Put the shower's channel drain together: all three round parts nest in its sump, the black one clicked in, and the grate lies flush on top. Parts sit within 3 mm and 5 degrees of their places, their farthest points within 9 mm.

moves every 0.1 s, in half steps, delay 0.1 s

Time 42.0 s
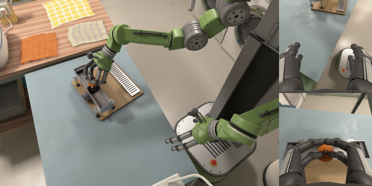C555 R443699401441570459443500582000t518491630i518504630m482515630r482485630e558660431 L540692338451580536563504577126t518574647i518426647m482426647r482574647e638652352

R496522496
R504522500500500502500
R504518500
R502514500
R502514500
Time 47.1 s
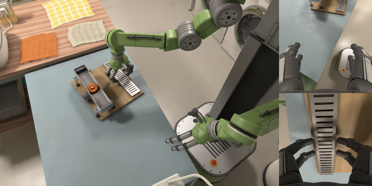C555 R475728431501600500421500439050t518467633i518533633m482534633r482467633e552661432 L540692338451579536563504577126t518574647i518426647m482426647r482574647e639652352

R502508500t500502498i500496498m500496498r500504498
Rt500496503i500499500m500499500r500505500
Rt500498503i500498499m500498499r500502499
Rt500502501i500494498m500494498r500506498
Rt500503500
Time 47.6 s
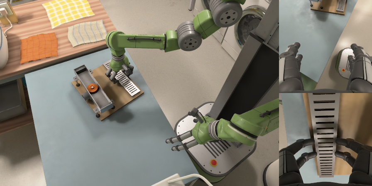C555 R475729431500600500421500439048t518467633i518531631m482531631r482470631e552661432 L540692338451579536563504577126t518574647i518426647m482426647r482574647e639652352

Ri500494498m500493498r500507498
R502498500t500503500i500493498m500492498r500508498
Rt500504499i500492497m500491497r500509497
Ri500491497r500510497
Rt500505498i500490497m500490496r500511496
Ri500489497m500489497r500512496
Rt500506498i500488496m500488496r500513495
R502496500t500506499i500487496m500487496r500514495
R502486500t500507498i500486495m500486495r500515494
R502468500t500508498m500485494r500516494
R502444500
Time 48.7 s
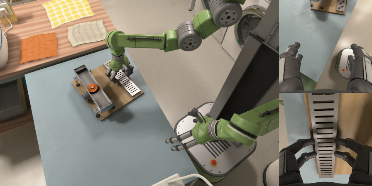C555 R475728431500600500421500439045t518468633i518530631m482530631r482469631e552661432 L540692338451580536563504577126t518574647i518426647m482426647r482574647e639652352

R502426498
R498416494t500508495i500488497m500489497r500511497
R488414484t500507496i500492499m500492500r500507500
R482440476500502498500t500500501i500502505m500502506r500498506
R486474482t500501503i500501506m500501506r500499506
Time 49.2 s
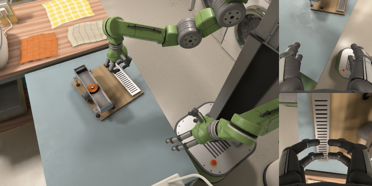C555 R473708429499600500421499439015t518481628i518512626m482512626r482488626e551657432 L540692338451579536563504577126t518574647i518426647m482426647r482574647e639652352

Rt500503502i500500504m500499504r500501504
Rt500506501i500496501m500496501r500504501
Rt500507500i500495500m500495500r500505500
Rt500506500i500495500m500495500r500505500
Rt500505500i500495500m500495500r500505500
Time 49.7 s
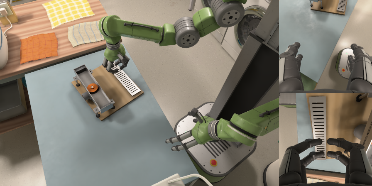C555 R472707427500600500420500439006t518488631i518510631m482509631r482491631e548655431 L540692338451579536563504577126t518574647i518426647m482426647r482574647e639652352

Rt500504500i500495500m500495500r500505500
R504504502t500495500i500507500m500507500r500492500
R512516510t500489501i500514500m500514500r500486500
R520534518500502500500t500484501i500519500m500519499r500481499
R522552522t500483500i500519500m500519500r500481500
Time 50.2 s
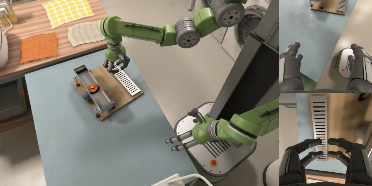C555 R473710428500600500420500440018t518482631i518516631m482516631r482484631e549656431 L540692338451579536563504577126t518574647i518426647m482426647r482574647e639652352

R520560520t500485503i500516504m500517504r500483504
R512552514t500490504
R506534506
R502516500t500499501
Rt500501499i500501501
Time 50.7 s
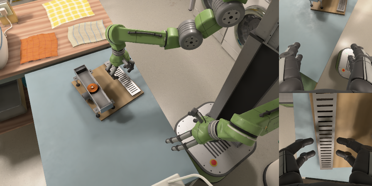C555 R476722432501600500420500440054t518464636i518535635m482535635r482465635e553660432 L540692338451580536563504577126t518574647i518426647m482426647r482574647e639652352

hold
Rt500499500
R504502500500502502500t500499501
R504514500
R504526502
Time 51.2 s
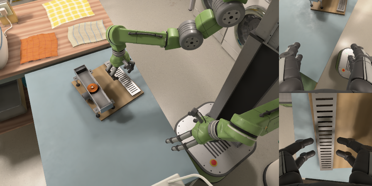C555 R476723432500600500419500441055t518464635i518536635m482536635r482464635e553660432 L540692338451579536563504577126t518574647i518426647m482426647r482574647e639652352

R502526502
R502522500t500504496i500496495m500495496r500505496
R500516500t500505495i500495495
R502514500i500495496m500495497r500505497
Ri500496499m500500499r500504499
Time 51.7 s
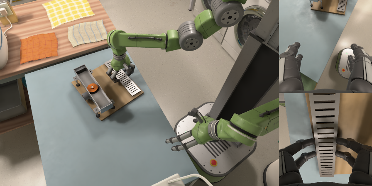C555 R476729432500600500419500441047t518469631i518531631m482531631r482469631e554661432 L540692338451579536563504577126t518574647i518426647m482426647r482574647e639652352

Ri500501500r500499499
Rt500501502i500494498m500493498r500505498
Rt500501503i500493498
R504500500t500502501m500492498
Rm500493498r500505499
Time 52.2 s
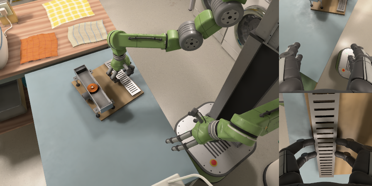C555 R476729432500600500419500441046t518468632i518530630m482531631r482470630e553661432 L540692338451579536563504577126t518574647i518426647m482426647r482574647e639652352

Ri500493498m500493498r500506498
R504500500t500504499i500492498m500492498r500507498
Ri500491497m500491497r500508498
hold
Rt500506499i500489497m500489497r500510497
Ri500488496m500488496
Rt500504499i500493498m500493498r500507498
R502502500t500501500i500499500m500499500r500501500
Rt500499501i500501500m500501500r500499500
Rt500498502i500502500m500502500r500498500
Rt500500499i500498499m500498499r500501499
R502502500t500504497i500493498m500493498r500507498
hold
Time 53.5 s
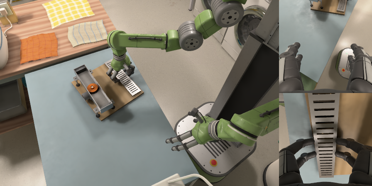C555 R476729432500600500419500441048t518467633i518531631m482531631r482469630e553661432 L540692338451579536563504577126t518574647i518426647m482426647r482574647e639652352

Rt500504499
hold
hold
R502500500
hold
hold
R502498500
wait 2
Rt500504499i500492498m500492498r500508498
R502496500
Rt500505498i500490497m500490497r500510497
hold
Rt500507498i500489496m500489496r500512496
hold
Rt500508497i500487495m500487495r500514495
R502490500
R502482500t500509497i500485494m500485494r500516494
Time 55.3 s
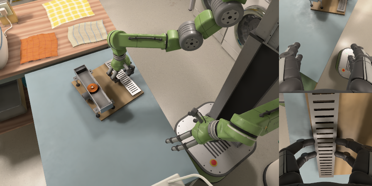C555 R476729432500600500419500441045t518468631i518530631m482530631r482469631e554661432 L540692338451580536563504577126t518574647i518426647m482426647r482574647e639652352

R500474500
R502470500
R502454500
R502440500
R500428498
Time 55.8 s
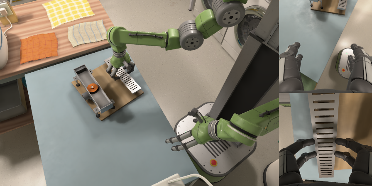C555 R477723432500600500419500441045t518468632i518530631m482530631r482469631e554660432 L540692338451580536563504577126t518574647i518426647m482426647r482574647e639652352

R496424492
R482432476
R468444460500502500500
R457464448500504500500
R455482441500504500500
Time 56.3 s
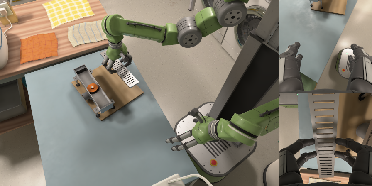C555 R473706427499600500419499441045t518468632i518530631m482530631r482469631e549655431 L540692338451579536563504577126t518574647i518426647m482426647r482574647e639652352

R455490443500504500500
R461492450
R470492462
R482494472
R492494486500502502500
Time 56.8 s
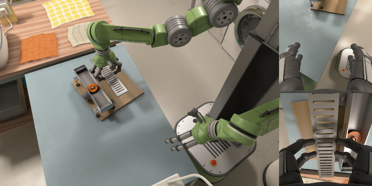C555 R461704414500600500418500443045t518468632i518530631m482530631r482469631e537649425 L540692338451580536563504577126t518574647i518426647m482426647r482574647e639652352

hold
hold
hold
hold
R488496490496500502500
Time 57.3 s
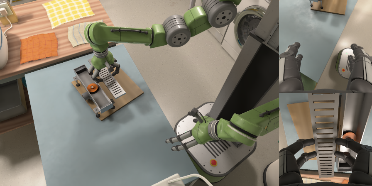C555 R460704412499600500417500444045t518468632i518530631m482530631r482469631e537648425 L540692338451580536563504577126t518574647i518426647m482426647r482574647e639652352

R472496480494498504500
R456496468492498508500
R448496459492498510500
R446496459492500512500e464490488 Le498498500
R454498465492500510500
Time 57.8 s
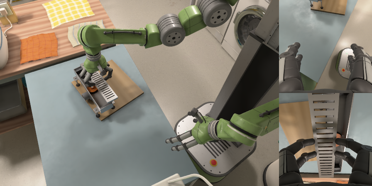C555 R449704404493600494418491444045t518468632i518530631m482530631r482469631e529645423 L540692338451579536563504577126t518574647i518426647m482426647r482574647e639652352

R472506478494500506500
R486510488496500504500
R498510496
hold
hold
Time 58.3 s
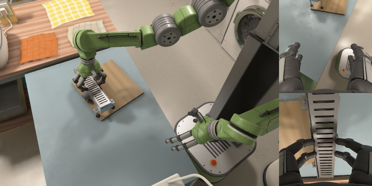C555 R444706401491599491418487444045t518468632i518530631m482530631r482469631e526644422 L540692338451580536563504577126t518574647i518426647m482426647r482574647e639652352

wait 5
R504496502
R504496504502500502500
R504498506502500500500
R504500504504500498500
R504502502506500492500r500517493
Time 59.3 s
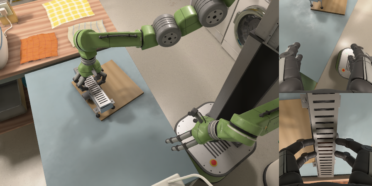C555 R445706402490599492418487444045t518468632i518530631m482530631r482469631e527645422 L540692338451580536563504577126t518574647i518426647m482426647r482574647e639652352

R502502498510500488500
R500500498512500486500
R502500498510498488500
hold
R504498498502500498500
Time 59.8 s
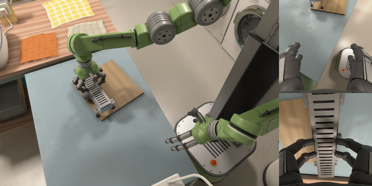C555 R445708402500600499418500443045t518469632i518530631m482530631r482469631e520639419 L540692338451580536563504577126t518574647i518426647m482426647r482574647e639652352

hold
hold
Rt500507498i500488496m500488496r500513495
Rt500502499i500496499m500496499r500505498
Rt500499501i500501500m500501500r500499500
hold
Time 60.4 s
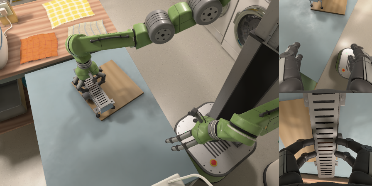C555 R445708402501600500418501443045t518468632i518530631m482530631r482469631e519638419 L540692339451580536563504577126t518574647i518426647m482426647r482574647e639652352

Rt500497504i500503501m500503501r500498502
Rt500498503r500497502
hold
Rt500498501
hold
Rt500497501
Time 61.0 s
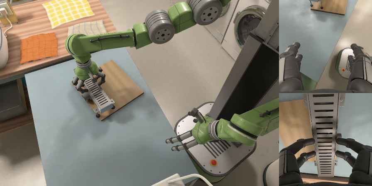C555 R445708401501600500418501443049t518468634i518533632m482533632r482466633e519638418 L540692338451579536563504577126t518574647i518426647m482426647r482574647e639652352

R504502502
Rt500497500
Rt500498499
R504498502t500498498
R504482502
R506460504498500502500t500501500
R516444510494500510500t500501502i500502502m500502502r500499501
R530440518488500518500t500500502
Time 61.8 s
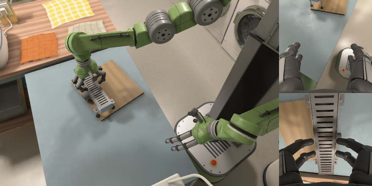C555 R445704402501600500418501443051t518466632i518533632m482533632r482466633e520638419 L540692338451580536563504577126t518574647i518426647m482426647r482574647e639652352

R542442526482500526500
R546446530480500528500
R548450533480500528500m500499500
R544452528480500528500
R538458524482500524500
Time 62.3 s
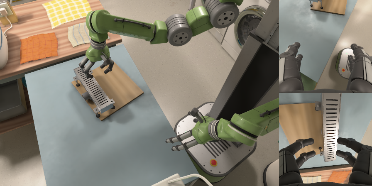C555 R454690408479597486420475445053t518466634i518535634m482535634r482465633e540649427 L540692339451579536563504577126t518574647i518426647m482426647r482574647e639652352

R530466518486500518500
R518480510492500510500
R508494504498500504500
hold
hold
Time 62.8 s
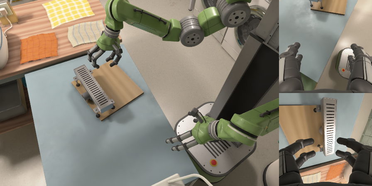C555 R459683412466591476425458449053t518466634i518535634m482534634r482465633e552654431 L540692338451579536563504577126t518574647i518426647m482426647r482574647e639652352

R502498500
hold
hold
hold
hold
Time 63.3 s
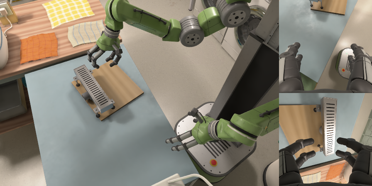C555 R459683412466591476425458448053t518466634i518535634m482534634r482465633e552654431 L540692338451579536563504577126t518574647i518426647m482426647r482574647e639652352

hold
hold
hold
hold
hold
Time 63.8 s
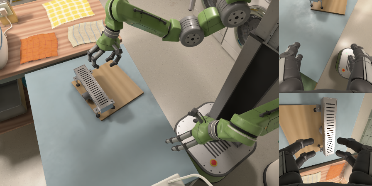C555 R459683412466591476425459448053t518466634i518535634m482534634r482465633e552654431 L540692338451579536563504577126t518574647i518426647m482426647r482574647e639652352

done
